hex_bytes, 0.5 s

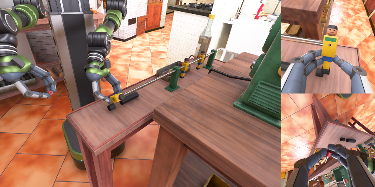R -294 323 428, 61 79 4, 25 -23 94, 4, tips 0 -11 145, 12 7 145, -12 14 147. L -86 371 475, 51 74 -44, -66 1 -75, 19, tips 0 17 144, 12 -21 147, -12 -16 145. Base. Camera 466, 4 58 81, 100 -6 0

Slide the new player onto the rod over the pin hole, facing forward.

800800800800800800FFF80080080080080080080080080083437E86A8178E67F2F77800800800800800800800800800800800800
